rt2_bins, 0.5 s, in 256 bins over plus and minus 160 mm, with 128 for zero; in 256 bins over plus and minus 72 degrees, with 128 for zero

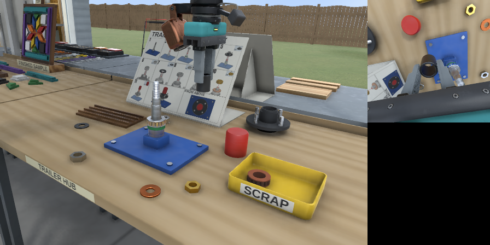R 620 -342 192, 0 0 -100, -100 -7 0, 32. Base. Camera 77 -719 325, 73 58 -36, 63 -77 3

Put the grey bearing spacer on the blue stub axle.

0 84 179 147 128 128 128 202 128 128 128
